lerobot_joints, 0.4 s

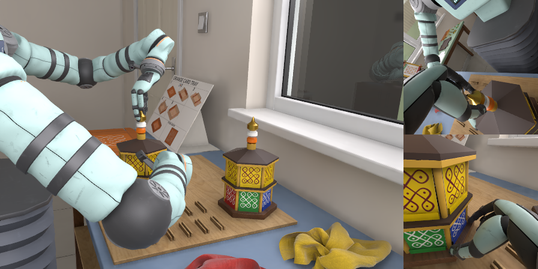R joints 50 33 -62 94 68 -36 54, 447 61 32, -32 59 -74, 87 49 2, 33, tips 17 8 105, 14 71 105, 5 36 61. L joints 66 50 -39 104 149 -115 -23, 417 120 229, 0 0 -100, 59 81 0, 16, tips 14 -19 104, 13 -58 106, 6 -38 53. Torso joints 213. Base. Camera 172 -770 415, 41 88 -25, 91 -42 3
{"right_j1.pos": 49.6, "right_j2.pos": 32.7, "right_j3.pos": -61.8, "right_j4.pos": 94.2, "right_j5.pos": 68.5, "right_j6.pos": -36.1, "right_j7.pos": 53.9, "right_grip.pos": 41, "right_thumb_x.pos": 16.9, "right_thumb_y.pos": 7.7, "right_thumb_z.pos": 104.9, "right_index_x.pos": 14.4, "right_index_y.pos": 70.8, "right_index_z.pos": 105.4, "right_middle_x.pos": 4.9, "right_middle_y.pos": 36.4, "right_middle_z.pos": 61.4, "left_j1.pos": 65.6, "left_j2.pos": 50.3, "left_j3.pos": -38.7, "left_j4.pos": 103.9, "left_j5.pos": 148.9, "left_j6.pos": -114.8, "left_j7.pos": -22.8, "left_grip.pos": 20, "left_thumb_x.pos": 13.9, "left_thumb_y.pos": -19.5, "left_thumb_z.pos": 104.3, "left_index_x.pos": 12.6, "left_index_y.pos": -57.8, "left_index_z.pos": 105.5, "left_middle_x.pos": 5.7, "left_middle_y.pos": -38.2, "left_middle_z.pos": 52.7, "t1.pos": 213.4, "forward.pos": 0.0, "left.pos": 0.0, "turn_left.pos": 0.0}

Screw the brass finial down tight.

{"right_j1.pos": 49.7, "right_j2.pos": 32.5, "right_j3.pos": -62.1, "right_j4.pos": 93.5, "right_j5.pos": 68.8, "right_j6.pos": -36.2, "right_j7.pos": 53.5, "right_grip.pos": 43, "right_thumb_x.pos": 12.8, "right_thumb_y.pos": 7.6, "right_thumb_z.pos": 104.8, "right_index_x.pos": 12.5, "right_index_y.pos": 71.2, "right_index_z.pos": 105.4, "right_middle_x.pos": 4.9, "right_middle_y.pos": 36.4, "right_middle_z.pos": 61.5, "left_j1.pos": 56.7, "left_j2.pos": 58.0, "left_j3.pos": -32.4, "left_j4.pos": 120.1, "left_j5.pos": 120.2, "left_j6.pos": -91.1, "left_j7.pos": 8.7, "left_grip.pos": 31, "left_thumb_x.pos": 14.0, "left_thumb_y.pos": -14.0, "left_thumb_z.pos": 104.2, "left_index_x.pos": 12.6, "left_index_y.pos": -64.1, "left_index_z.pos": 105.5, "left_middle_x.pos": 5.7, "left_middle_y.pos": -37.2, "left_middle_z.pos": 56.7, "t1.pos": 213.1, "forward.pos": 0.1, "left.pos": 0.0, "turn_left.pos": 0.0}
